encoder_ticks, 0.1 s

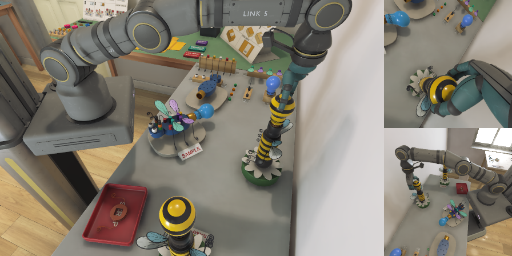R joints 25 60 12 29 -2 89 -71, 564 -195 270, -29 -37 -88, 55 69 -47, 50, tips 12 8 104, 20 71 105, 5 71 105. Torso joints 576. Base. Camera 286 -567 594, 11 71 -70, 99 -16 -2
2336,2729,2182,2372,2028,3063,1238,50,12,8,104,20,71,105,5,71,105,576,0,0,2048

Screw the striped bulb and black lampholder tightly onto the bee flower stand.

2326,2680,2111,2457,2051,2972,1664,36,15,33,100,19,60,104,5,60,103,576,0,0,2048
